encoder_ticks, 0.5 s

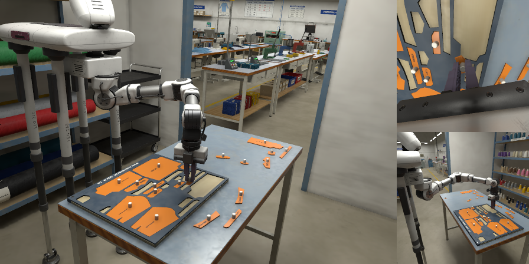R joints -30 101 95 87 80 86 17, 796 -135 80, 1 0 -100, 96 29 1, 11. Torso joints 597. Base. Camera 1305 -954 622, -48 81 -35, 85 53 6
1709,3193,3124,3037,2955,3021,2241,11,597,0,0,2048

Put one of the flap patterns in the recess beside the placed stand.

1642,3190,3108,3267,2969,3001,2346,0,597,0,0,2048
